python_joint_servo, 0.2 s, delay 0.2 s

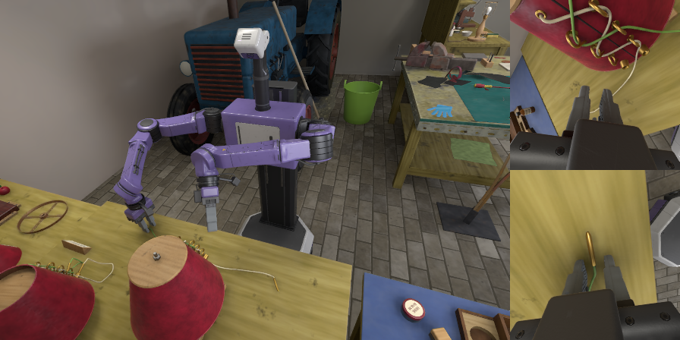R joints 96 58 76 89 -56 -96 155, 549 -332 13, 0 2 -100, -100 10 0, 26. L joints 114 13 78 87 -70 -109 57, 589 27 193, 57 26 -78, -59 -54 -60, 17. Torso joints 646. Base. Camera 990 383 787, -72 -34 -61, -37 92 -8
right.servo_j([1.672, 1.012, 1.325, 1.548, -0.984, -1.681, 2.700])
right.gripper.move(0.026)
left.servo_j([1.982, 0.223, 1.367, 1.525, -1.220, -1.905, 0.994])
left.gripper.move(0.017)
torso.move(0.646)
base.move(0.000, 0.000, 0.000)

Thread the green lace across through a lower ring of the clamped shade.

right.servo_j([1.667, 1.003, 1.320, 1.546, -1.003, -1.677, 2.701])
right.gripper.move(0.004)
left.servo_j([1.963, 0.272, 1.381, 1.406, -1.013, -1.839, 1.271])
